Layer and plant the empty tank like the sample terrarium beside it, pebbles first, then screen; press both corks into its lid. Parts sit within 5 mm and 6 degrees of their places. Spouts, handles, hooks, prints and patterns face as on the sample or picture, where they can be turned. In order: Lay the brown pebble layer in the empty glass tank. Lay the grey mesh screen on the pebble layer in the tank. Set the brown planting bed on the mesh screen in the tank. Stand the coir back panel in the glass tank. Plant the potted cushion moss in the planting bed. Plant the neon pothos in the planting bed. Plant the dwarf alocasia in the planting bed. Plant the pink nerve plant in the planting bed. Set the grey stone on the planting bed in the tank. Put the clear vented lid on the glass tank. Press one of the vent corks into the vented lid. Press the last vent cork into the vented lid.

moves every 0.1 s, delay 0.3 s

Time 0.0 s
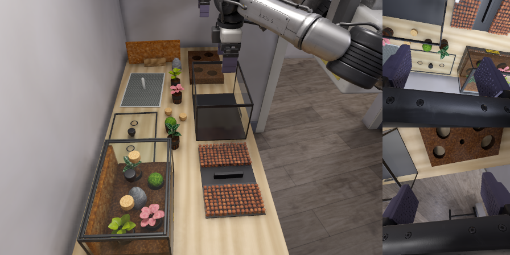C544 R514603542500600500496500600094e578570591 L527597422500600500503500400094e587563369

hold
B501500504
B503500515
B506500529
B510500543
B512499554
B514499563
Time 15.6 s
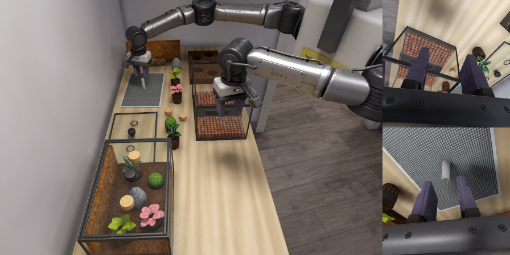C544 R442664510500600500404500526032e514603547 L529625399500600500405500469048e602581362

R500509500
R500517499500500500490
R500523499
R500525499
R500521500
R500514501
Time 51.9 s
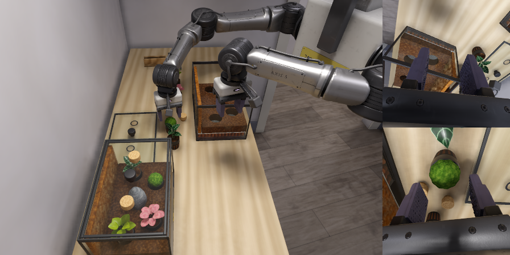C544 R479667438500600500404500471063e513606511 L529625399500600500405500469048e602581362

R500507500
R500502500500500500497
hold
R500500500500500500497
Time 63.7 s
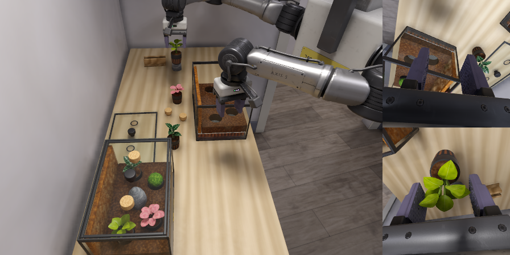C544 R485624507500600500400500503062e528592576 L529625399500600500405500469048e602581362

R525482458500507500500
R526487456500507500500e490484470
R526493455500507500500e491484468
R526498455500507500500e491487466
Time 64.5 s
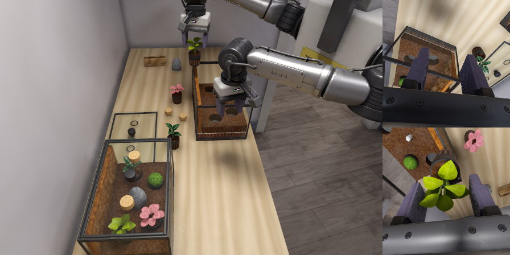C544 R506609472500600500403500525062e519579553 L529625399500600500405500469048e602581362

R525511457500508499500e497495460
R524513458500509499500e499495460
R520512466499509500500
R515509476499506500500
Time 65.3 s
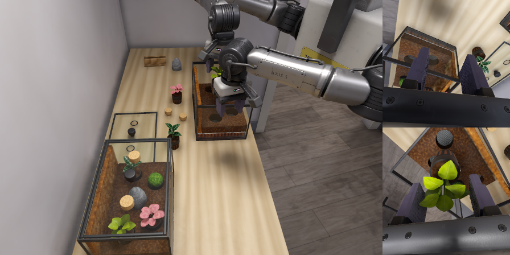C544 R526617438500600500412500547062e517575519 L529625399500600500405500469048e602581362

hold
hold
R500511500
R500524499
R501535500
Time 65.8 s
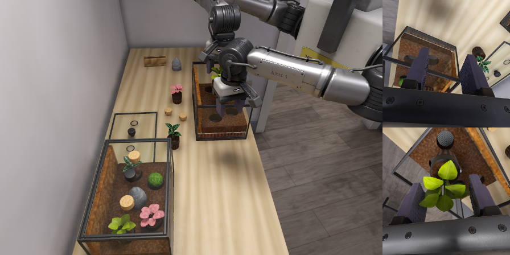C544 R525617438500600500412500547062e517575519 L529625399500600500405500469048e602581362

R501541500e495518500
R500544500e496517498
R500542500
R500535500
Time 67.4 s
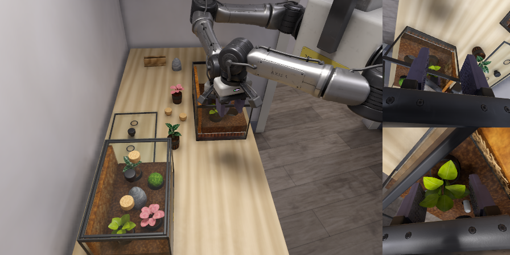C544 R525656438500600500411500547064e513594517 L529625399500600500405500469048e602581362

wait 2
R500485500
R500468500500500500505e502482503
R500455500e504473502
R498451499
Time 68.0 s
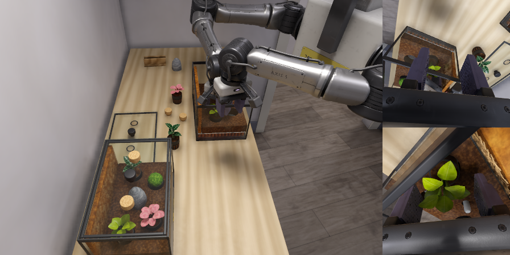C544 R525655438500600501412500547075e513593518 L529625399500600500405500469048e602581362

R491454496500498500500
R481462492500495500500
R468474487500493500500
R456485483500492500500
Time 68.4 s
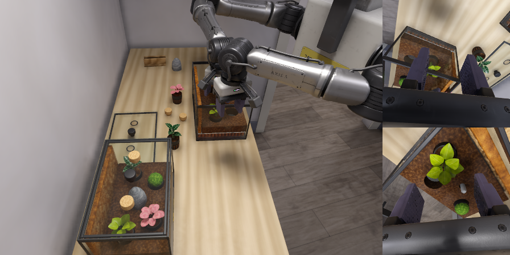C544 R525638438500600500412500547079e514585519 L529625399500600500405500469048e602581362

R451497480500492500500e502503478
R451507480500493501500e502507474
R453518481500493501500e502514472
R457528483500492501500e502520472
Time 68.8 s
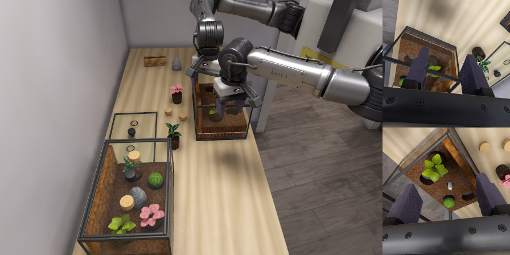C544 R512626433501600500407500538080e515582514 L529625399500600500405500469048e602581362

R467537486500493501500e502523476
R477543490499495501500e501525484
R488541496e499521491
R496533500
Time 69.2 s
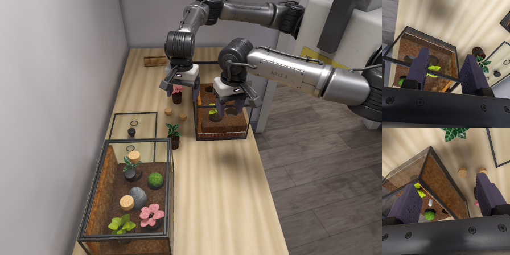C544 R491632425501600501404500527080e516587502 L529625399500600500405500469048e602581362

R500519500
R500507500500500500500
hold
hold
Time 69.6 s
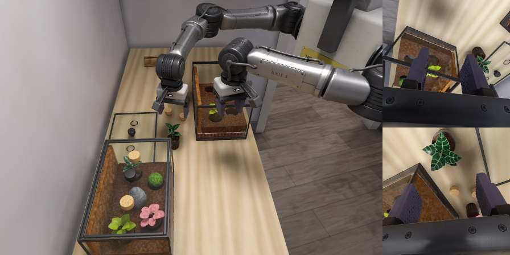C544 R485648422500600500403500523080e516596498 L529625399500600500405500469048e602581362

R499507492
R497515484500500500497
R497522483
R497525487
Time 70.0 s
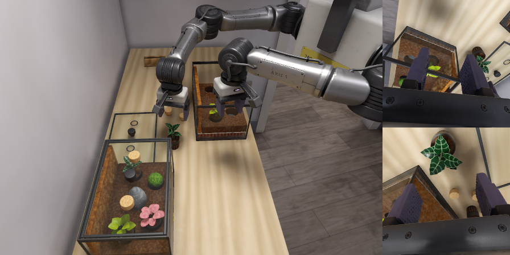C544 R485650422500600500403500523080e516597498 L529625399500600500405500469048e602581362

R498523494
R499517499
R500508500500500501497
hold
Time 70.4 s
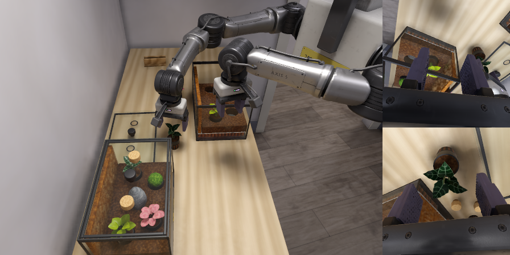C544 R484659416501600500403501523080e519603489 L529625399500600500405500469048e602581362

R500500500500500500497
hold
R500500501500500500497
hold
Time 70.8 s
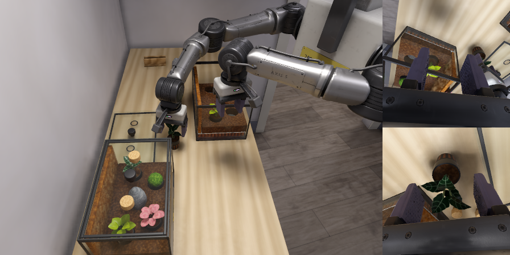C544 R484663415500600500403500523074e519605488 L529625399500600500405500469048e602581362

R500499500500500500497
R500500499
R500500499500500500497
hold
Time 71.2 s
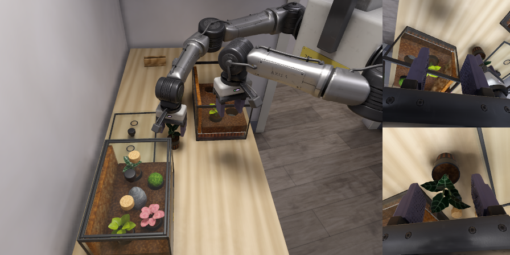C544 R484663416500600500403500523068e519605488 L529625399500600500405500469048e602581362

R500500500500500500497
hold
R500500500500500500497
hold
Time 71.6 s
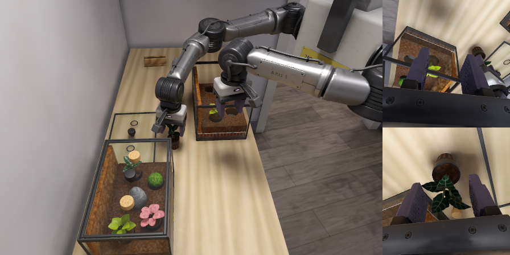C544 R484663415500600500403500523062e519605488 L529625399500600500405500469048e602581362

R500500500500500500497
hold
R500500501500500500497
hold
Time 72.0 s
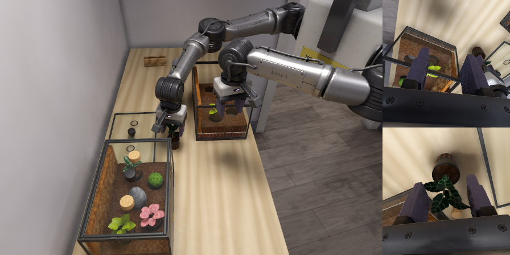C544 R484663415500600500403500522056e519605488 L529625399500600500405500469048e602581362

R500500500
R500498499
R500488499
R500474500500500500497
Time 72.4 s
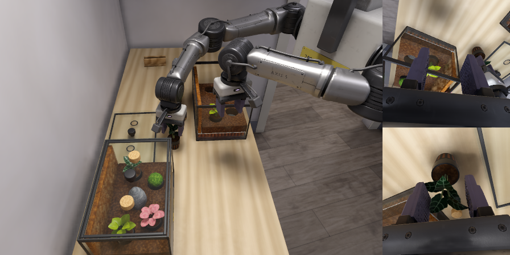C544 R484663416500600500403500523052e519605488 L529625399500600500405500469048e602581362

R500460501e499477502
R500451501500500500497e501471504
R502447504500499500500e500471506
R504447508500498500500e499472510
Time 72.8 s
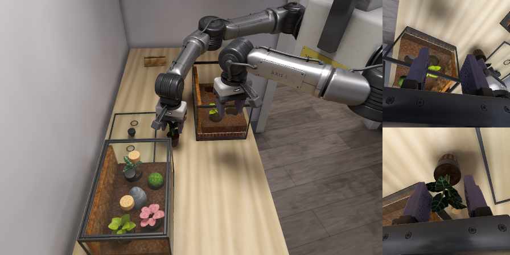C544 R484658415500600500403500523049e519603489 L530625399500600500405500469048e602581362

R507450513500498500500e498472515
R510453518500497500500e498473523
R514457525500496500500
R518461531500496499500
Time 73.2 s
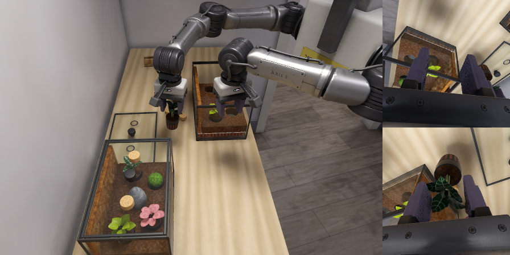C544 R485635417500600500402500521048e519590492 L529625399500600500405500469048e602581362

R520469537501496499500
R522477541501496500500
R525484544500496500500e498490550
R526490546500496499500e500493551
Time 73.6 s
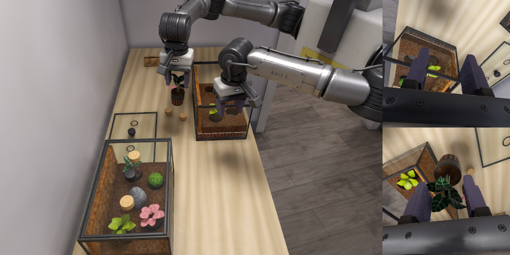C544 R491616428500600500401500516048e517579505 L529625399500600500405500469048e602581362

R526496546500496499500e501500549
R526501546500496499500e503504548
R526506547501496499500e505507548
R526508547501496499500e507509547
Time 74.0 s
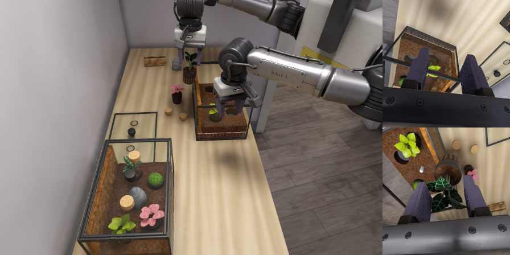C544 R501608447499600500400499510048e516575526 L529625399500600500405500469048e602581362

R525511545500496499500e509511545
R524513543500495499500e511512544
R520513536500495500500e511511536
R515510526501496500500
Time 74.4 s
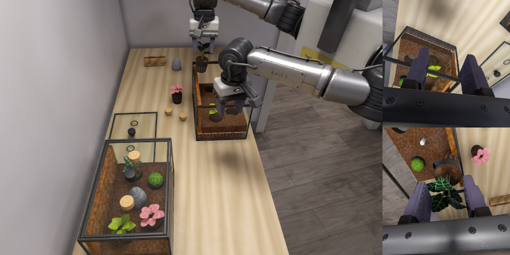C544 R513609467500600500400500504048e518578547 L529625399500600500405500469048e602581362

R507506513
hold
hold
R500500500
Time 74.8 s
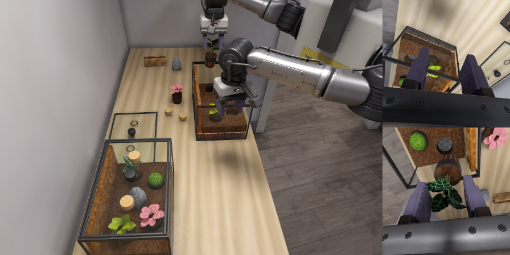C544 R522614483499600500400499497048e523582563 L530625399500600500405500469048e602581362

R501502500
R502509499
R503517497
R503529498
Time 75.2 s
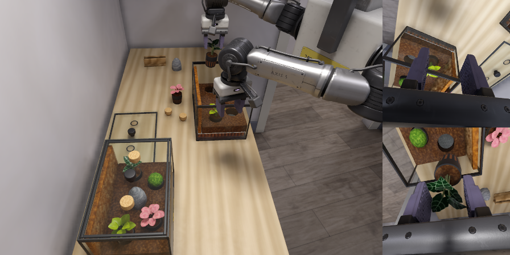C544 R522615484500600500400500496048e523583564 L529625399500600500405500469048e602581362

R501539499
R500544500
R500543500e498515501
R500537500e499510502
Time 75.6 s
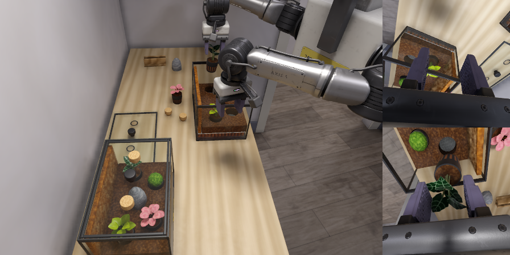C544 R523623483500600501400500496048e522586564 L529625399500600500405500469048e602581362

R500530500
R500526500
R500523500
R500518500
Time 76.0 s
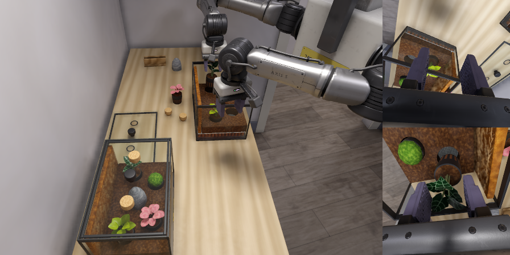C544 R523641483500600501400500496048e521592564 L529625399500600500405500469048e602581362

R500513500
R500508500
R500504499500500500513
R500503499
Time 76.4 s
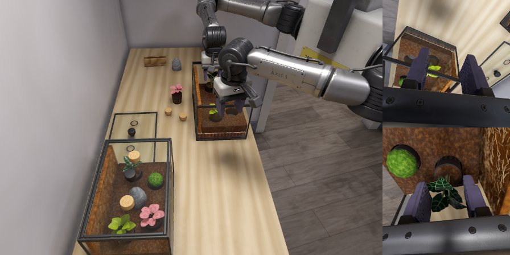C544 R523651483500600500400500496048e521597564 L529625399500600500405500469048e602581362

hold
hold
hold
hold
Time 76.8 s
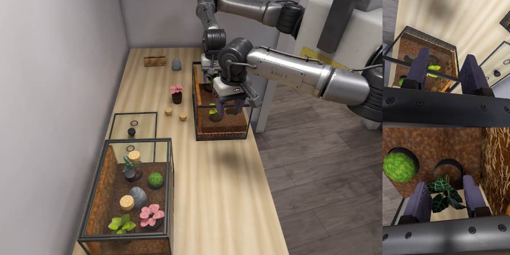C544 R523653483500600500400500496048e520598564 L529625399500600500405500469048e602581362

hold
hold
hold
R500484500
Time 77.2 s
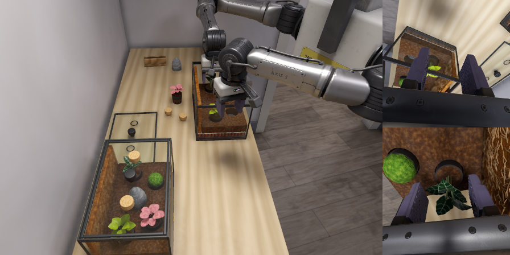C544 R523654483500600501400500496061e520598564 L529625399500600500405500469048e602581362

R499467500500500500519
R497456501500501501500
R494453501500502500500e503481501
R483458502500504500500e503482501
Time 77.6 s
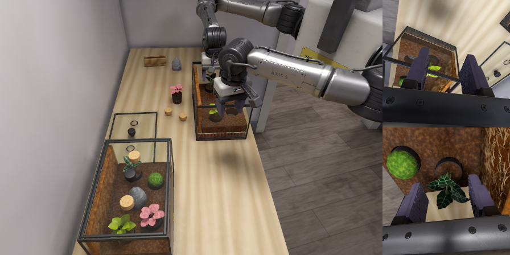C544 R523649483500600500400500496061e521597564 L530625399500600500405500469048e602581362

R469468504500507500500
R456481506500509500500
R449493507500509500500
R447506507500509500500
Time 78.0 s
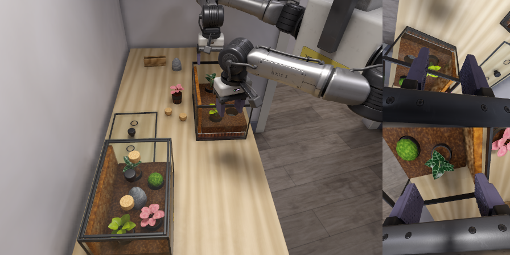C544 R517630483499600500400499501080e522589565 L529625399500600500405500469048e602581362

R450516507500508500500
R460526506500507500500e496506493
R472535504500507501500
R485544502
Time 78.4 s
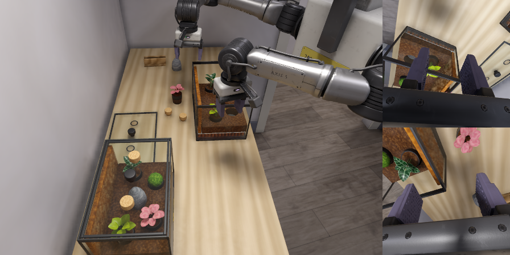C544 R495629486500600500401500515080e521589564 L529625399500600500405500469048e602581362

R496549500
R500543500
R500533500500500500500
R500518500
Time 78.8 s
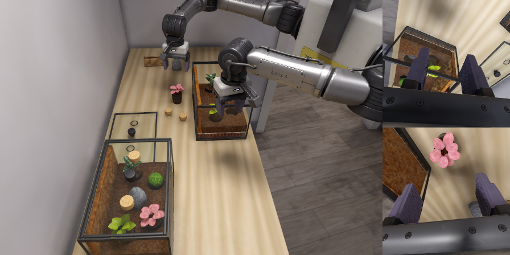C544 R485645488500600500403500522080e520594562 L529625399500600500405500469048e602581362

hold
hold
hold
R499506495
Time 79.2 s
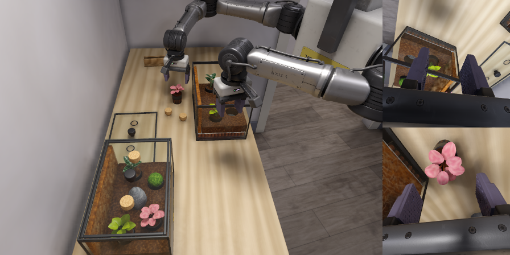C544 R485656488500600500403500522080e519600561 L529625399500600500405500469048e602581362

R498512490500500500497
R498517490
R499519493e497503492
R499517497500500500497
R499512500
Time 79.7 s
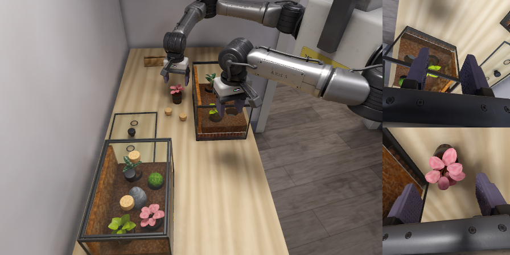C544 R485660485500600500403500522080e518602558 L529625399500600500405500469048e602581362

R500507501
hold
hold
R500500500500500500497
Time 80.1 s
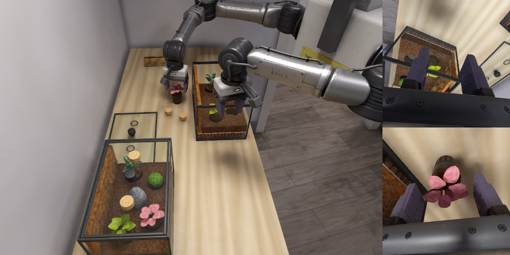C544 R484666484500600500403500522074e517603556 L529625399500600500405500469048e602581362

hold
R500500500500500500497
hold
R500500500500500500497
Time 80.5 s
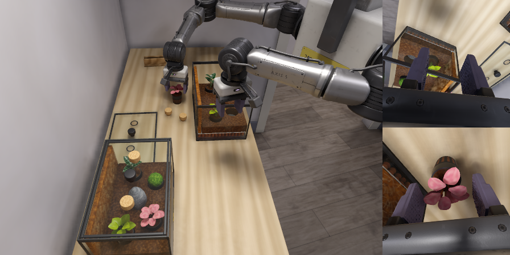C544 R484667484500600500403500522071e517603557 L529625399500600500405500469048e602581362

hold
R500500500500500500497
hold
R500498500500500500497
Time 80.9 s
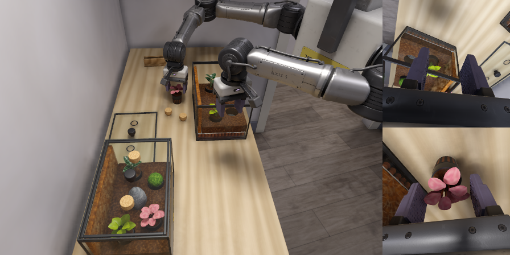C544 R484667484500600500403500522065e517603557 L529625399500600500405500469048e602581362

R500488500
R500475500
R500462500
R500453499
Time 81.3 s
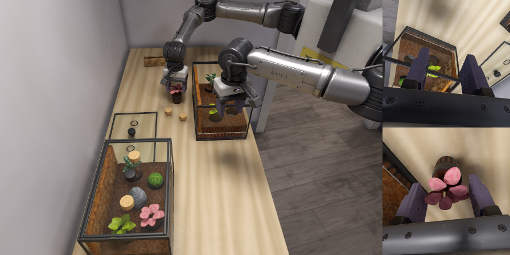C544 R484667484500600500403500522062e517603557 L529625399500600500405500469048e602581362

R500449499500501500500e502480501
R501448499e502477499
R503449498500503500500
R507450495500506500500
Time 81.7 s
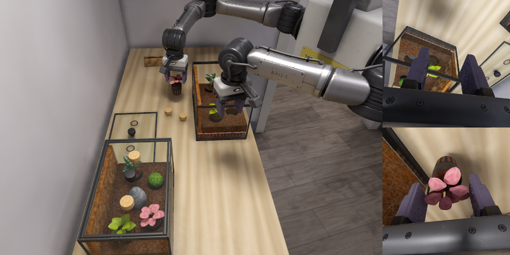C544 R484651484500600500403500522062e518598558 L529625399500600500405500469048e602581362

R512451491500510500500
R517454488500513500500
R524460484500515500500
R530466480500517500500e501478487
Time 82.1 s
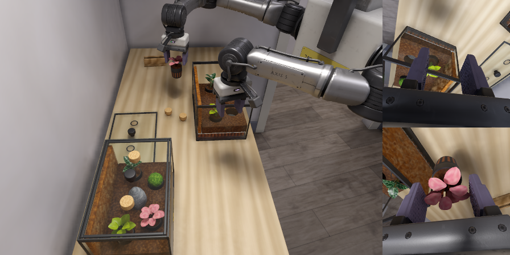C544 R487626482500600500404500529062e519587557 L529625399500600500405500469048e602581362

R535476476500517500500e501478484
R538485474500517499500
R541494472500518499500
R542501471500518500500
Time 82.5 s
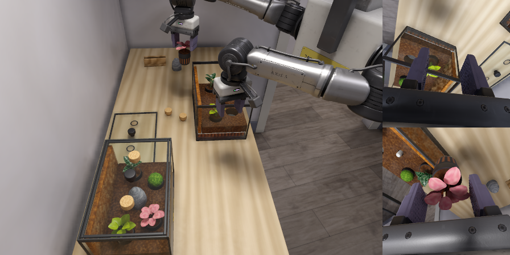C544 R496610476499600500413500548062e519580553 L529625399500600500405500469048e602581362

R542507472500518500500
R541511472500518500500e499489475
R539514473500518499500
R536516475499517499500
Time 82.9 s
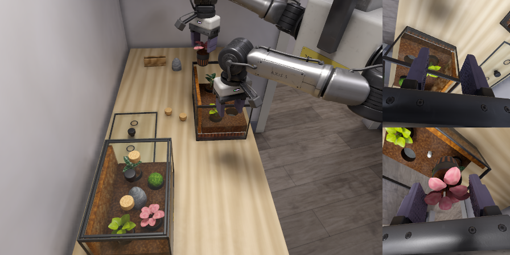C544 R514607464499600500429499570062e519574544 L529625399500600500405500469048e602581362

R532517479499517500500
R527515482500517500500
R521512486500514499500
R514509490500510499500
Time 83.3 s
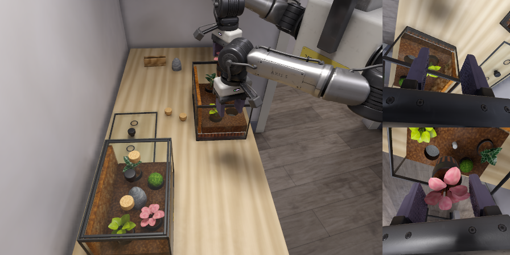C544 R531613452500600500450500586062e518570533 L529625399500600500405500469048e602581362

R507505496500506500500
R502501499
hold
hold
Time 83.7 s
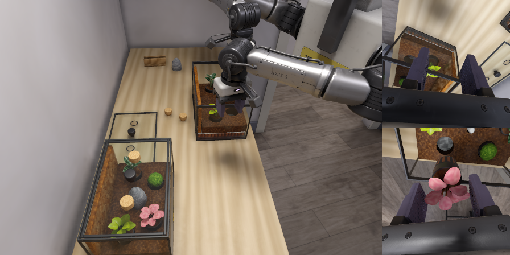C544 R541618446500600500470500595062e518569524 L529625399500600500405500469048e602581362

R500512500
R500525499e497508497
R500535500
R500540500
